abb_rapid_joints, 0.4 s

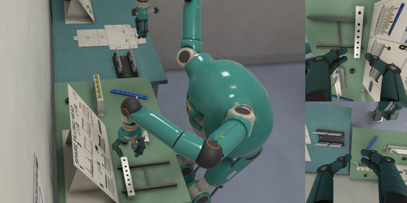R joints 68 147 -18 109 -36 102 106, 290 -392 290, 0 0 -100, 0 100 0, 22, tips 0 -20 145, 12 19 147, -12 19 147. L joints 126 68 -77 95 -72 97 48, 525 180 130, -1 0 -100, 99 -15 -1, 42, tips 0 30 145, 12 -29 146, -12 -29 146. Torso joints 371. Base. Camera 856 1053 1202, -32 -69 -65, -93 35 8
T_ROB_R: MoveAbsJ [68.1,146.8,-18.0,109.3,-36.1,101.8,105.7], vmax, fine, tool0;
T_ROB_R: g_MoveTo 21.7;
T_ROB_R: Set_thumb [0.0,-19.9,145.2];
T_ROB_R: Set_index [11.5,18.9,146.5];
T_ROB_R: Set_middle [-11.5,18.9,146.5];
T_ROB_L: MoveAbsJ [125.9,67.6,-76.7,95.3,-72.4,97.1,48.4], vmax, fine, tool0;
T_ROB_L: g_MoveTo 41.6;
T_ROB_L: Set_thumb [0.0,30.0,145.0];
T_ROB_L: Set_index [11.5,-28.7,146.2];
T_ROB_L: Set_middle [-11.5,-28.8,146.2];
Set_torso [370.6];
Set_base [0.0,0.0,0.0];

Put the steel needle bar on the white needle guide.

T_ROB_R: MoveAbsJ [68.0,146.7,-18.1,109.5,-36.2,101.6,105.8], vmax, fine, tool0;
T_ROB_R: g_MoveTo 22.1;
T_ROB_R: Set_thumb [0.0,-19.9,145.3];
T_ROB_R: Set_index [11.5,18.5,146.3];
T_ROB_R: Set_middle [-11.5,18.5,146.3];
T_ROB_L: MoveAbsJ [120.1,69.6,-77.7,96.6,-76.6,92.0,45.6], vmax, fine, tool0;
T_ROB_L: g_MoveTo 41.8;
T_ROB_L: Set_thumb [0.0,29.4,144.9];
T_ROB_L: Set_index [11.5,-28.5,146.1];
T_ROB_L: Set_middle [-11.5,-28.1,146.2];
Set_torso [371.6];
Set_base [-0.2,0.0,0.0];
